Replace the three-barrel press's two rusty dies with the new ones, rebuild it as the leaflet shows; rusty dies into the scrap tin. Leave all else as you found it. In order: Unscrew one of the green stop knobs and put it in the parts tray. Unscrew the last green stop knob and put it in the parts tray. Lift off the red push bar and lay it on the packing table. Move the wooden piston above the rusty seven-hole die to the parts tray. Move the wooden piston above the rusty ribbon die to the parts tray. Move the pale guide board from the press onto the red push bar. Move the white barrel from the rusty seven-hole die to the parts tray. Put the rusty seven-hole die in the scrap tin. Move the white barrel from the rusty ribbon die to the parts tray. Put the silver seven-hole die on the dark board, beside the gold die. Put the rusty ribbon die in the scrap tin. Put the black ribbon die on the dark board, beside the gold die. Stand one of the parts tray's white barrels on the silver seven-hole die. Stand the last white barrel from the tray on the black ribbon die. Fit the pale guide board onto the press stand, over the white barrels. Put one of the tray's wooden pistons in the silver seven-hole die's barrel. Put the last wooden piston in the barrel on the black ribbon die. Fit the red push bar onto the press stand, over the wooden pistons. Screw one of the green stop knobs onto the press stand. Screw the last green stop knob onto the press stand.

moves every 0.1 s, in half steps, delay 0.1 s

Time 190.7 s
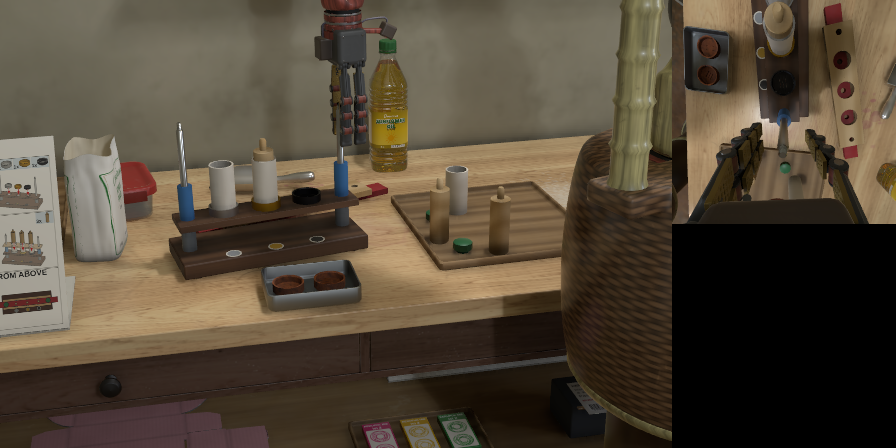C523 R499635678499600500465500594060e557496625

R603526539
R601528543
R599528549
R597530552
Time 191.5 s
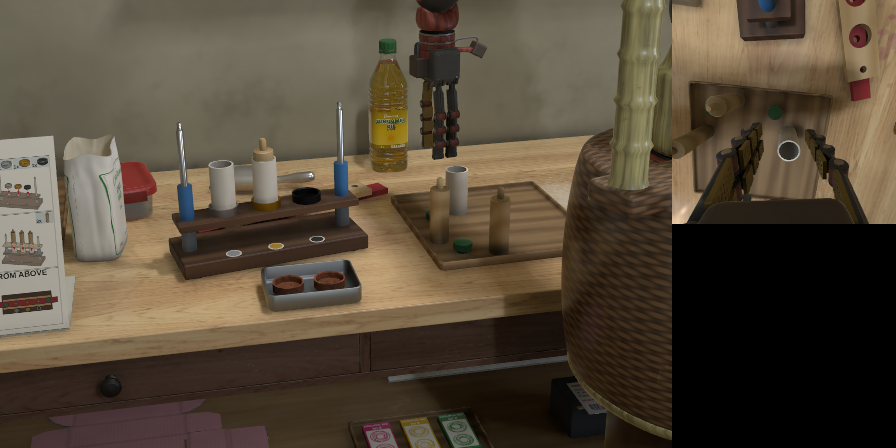C523 R540649699500600499465500593060e575499641

R547524523
R521516511
R508510503
hold
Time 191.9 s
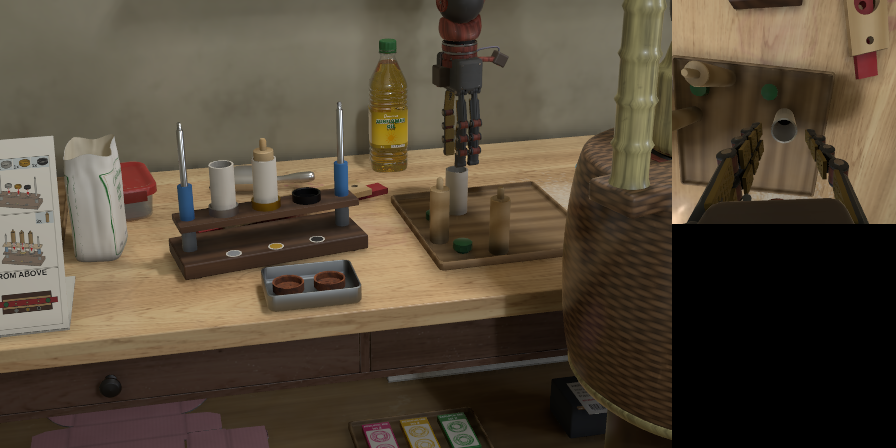C523 R548655704500600500464500593060e579503646

hold
hold
hold
R502522501
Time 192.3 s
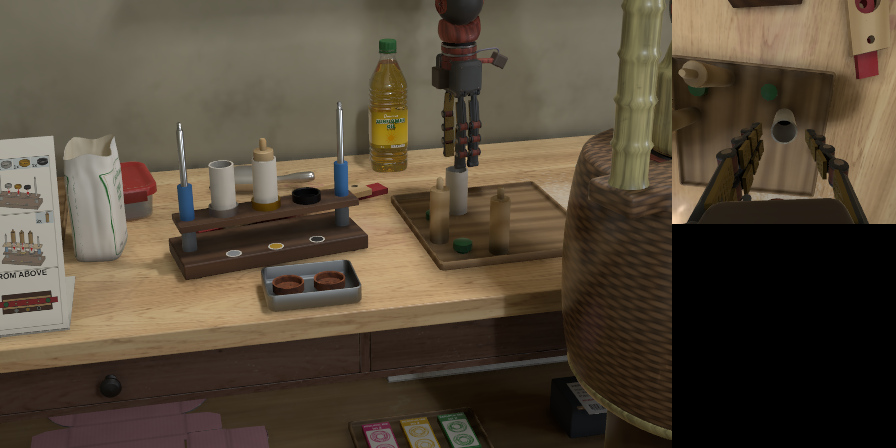C523 R548655703500600500465500594060e579503646

R500546500
R501556498
R500544500
R504524498
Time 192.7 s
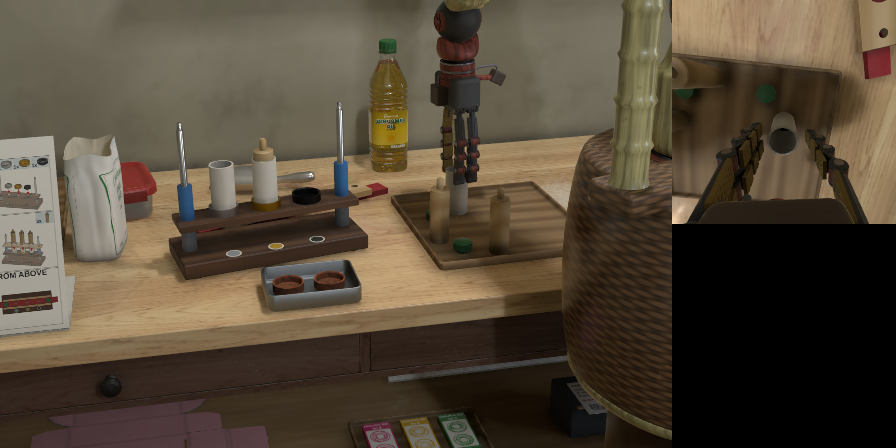C523 R548663704500600500465500594060e577509649

hold
hold
R503496499502500501473
hold
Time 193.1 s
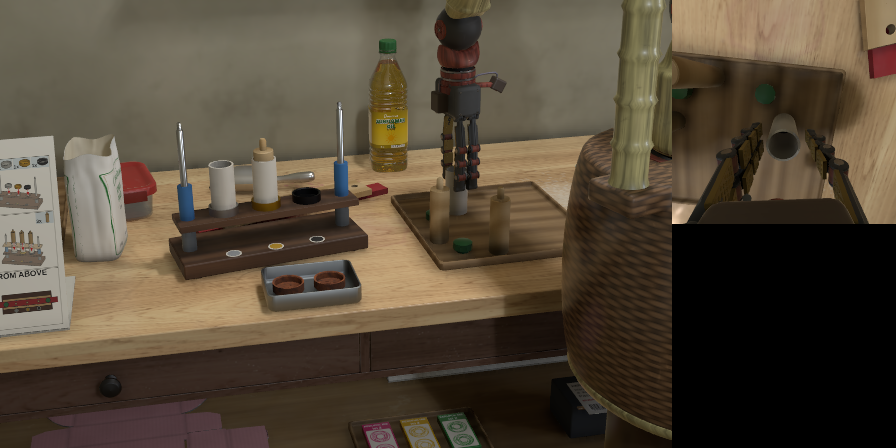C523 R548666704500600500465500594060e576511650

hold
hold
hold
hold
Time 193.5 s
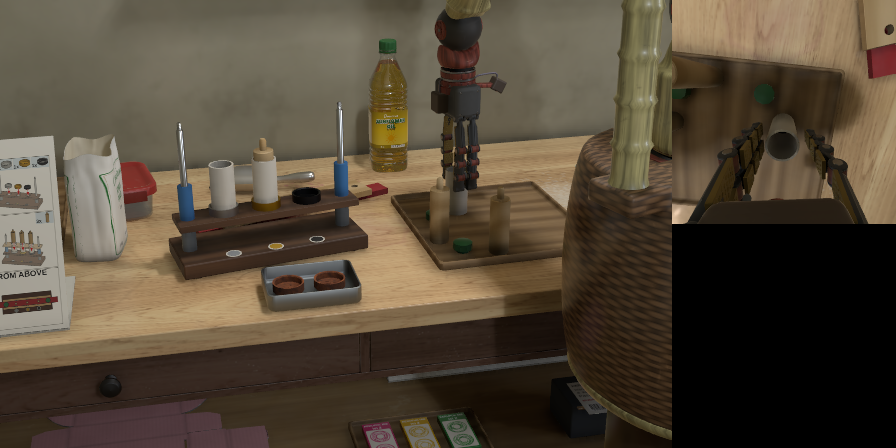C523 R548667704500600501465499594055e577511650

hold
hold
hold
hold
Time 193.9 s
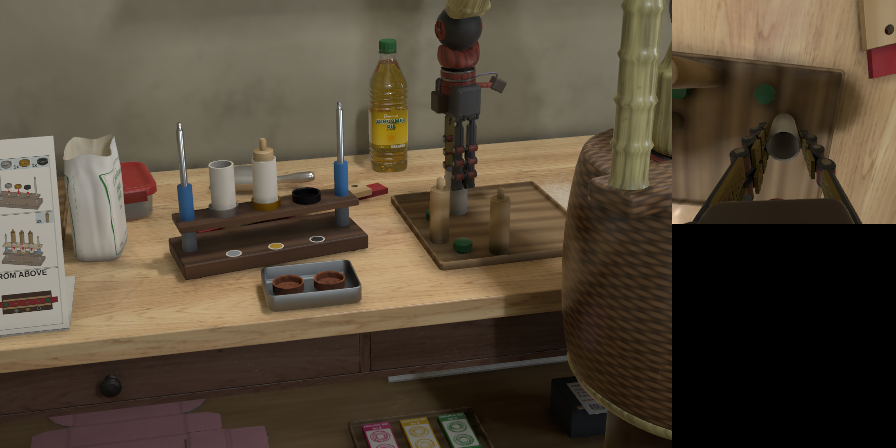C523 R548666704500600501465499594040e577511650

hold
R501496498499500502490
hold
R503496499500500500500
hold
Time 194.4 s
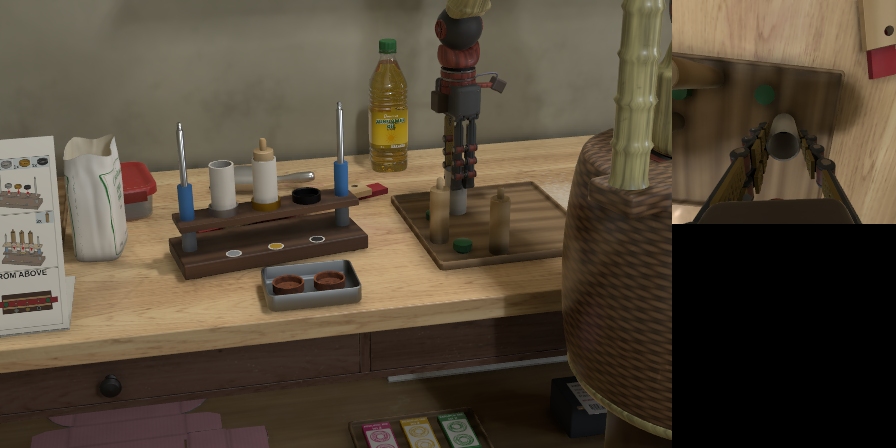C523 R547666704500600500465500594040e577511650

hold
hold
hold
hold
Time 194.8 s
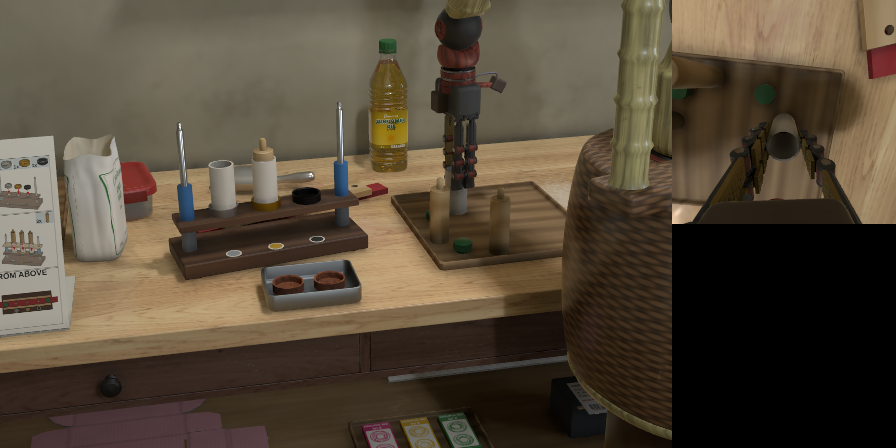C523 R548666704500600500465500593040e577511650

R499478497
R492458497
R468434494
R444426491
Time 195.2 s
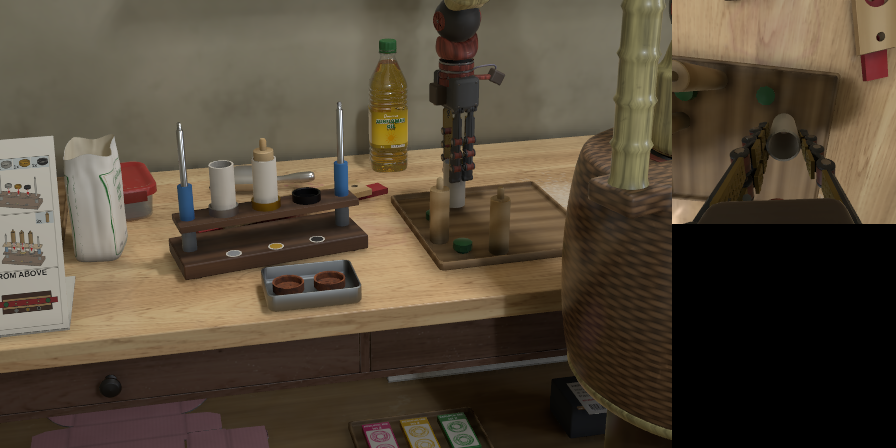C523 R547663704500600500465499594040e577508649

R421428490
R408440489
R400454486
R396462484
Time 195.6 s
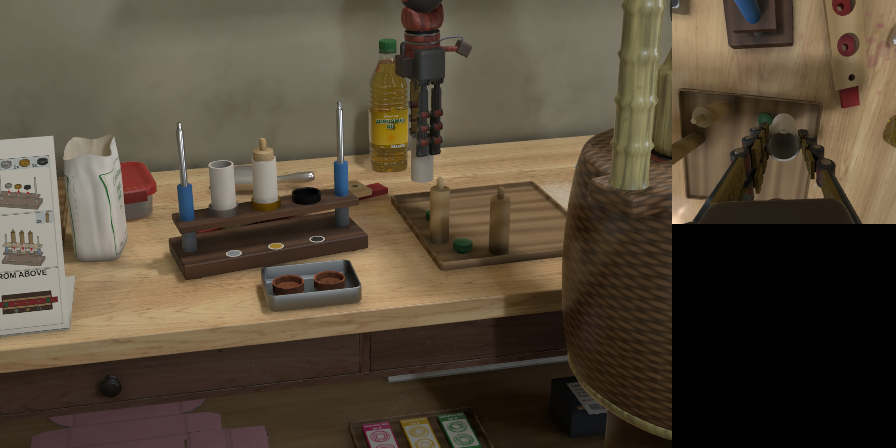C523 R528648701500600501465500594040e571502642

R398464482
R396460484
R398460485
R398460485
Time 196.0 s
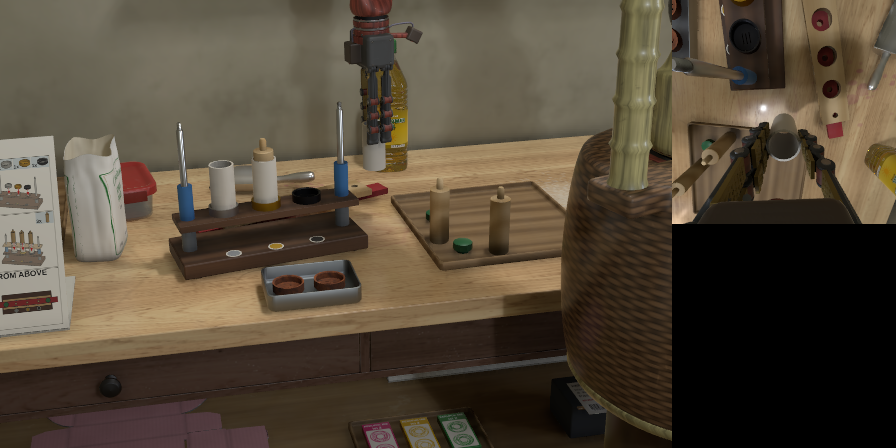C523 R509641698500600500465500594040e561503638

R399462481
R403468469
R418478450
R439490433
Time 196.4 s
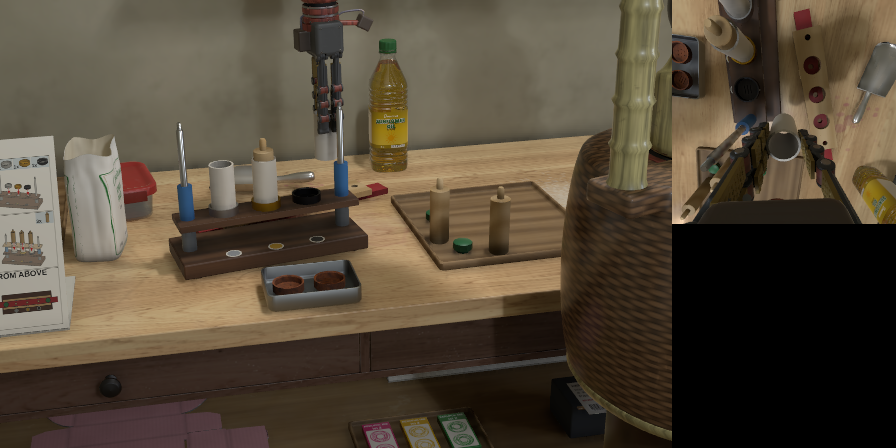C523 R487634694500600500465500594040e552506634

R466506415
R490518408
R502522426
R508520450
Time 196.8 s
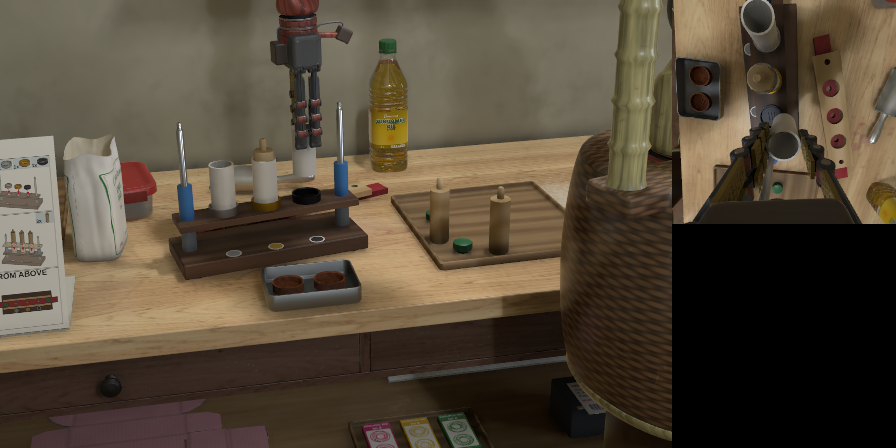C523 R477636677500600501465499594040e547504626

R507518478
R504512493
hold
hold
